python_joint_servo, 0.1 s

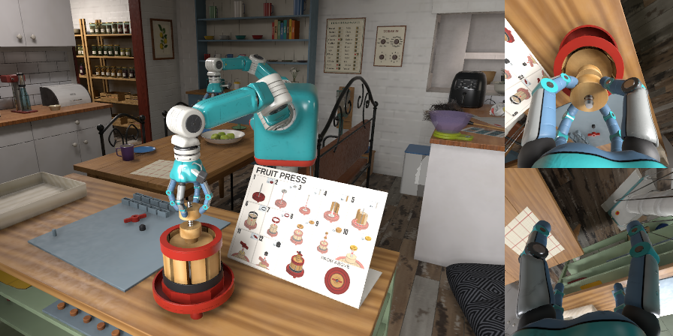R joints 103 78 -82 114 -67 90 147, 394 -281 319, 0 0 -100, 0 100 0, 126, tips 0 -73 123, 72 0 123, 0 72 123, -72 0 123. L joints 60 118 -90 59 -56 80 34, 187 807 251, 1 0 -100, 11 99 0, 46, tips 0 30 123, 29 0 122, 0 -30 123, -30 0 123. Torso joints 514. Base. Camera -94 1620 632, 15 -94 -31, -99 -15 0
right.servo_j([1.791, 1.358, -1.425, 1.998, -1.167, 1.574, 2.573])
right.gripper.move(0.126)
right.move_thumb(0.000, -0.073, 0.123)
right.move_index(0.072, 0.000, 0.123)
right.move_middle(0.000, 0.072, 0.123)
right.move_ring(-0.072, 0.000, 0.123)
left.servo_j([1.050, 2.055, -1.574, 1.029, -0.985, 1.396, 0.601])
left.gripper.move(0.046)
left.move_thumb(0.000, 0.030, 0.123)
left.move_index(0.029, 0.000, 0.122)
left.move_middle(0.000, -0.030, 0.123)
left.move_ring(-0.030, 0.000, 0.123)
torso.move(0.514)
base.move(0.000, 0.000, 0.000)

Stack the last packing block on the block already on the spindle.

left.servo_j([1.024, 2.041, -1.620, 1.048, -0.943, 1.328, 0.594])
left.gripper.move(0.032)
left.move_thumb(0.000, 0.013, 0.117)
left.move_index(0.008, 0.000, 0.114)
left.move_middle(0.000, -0.007, 0.113)
left.move_ring(-0.007, 0.000, 0.114)
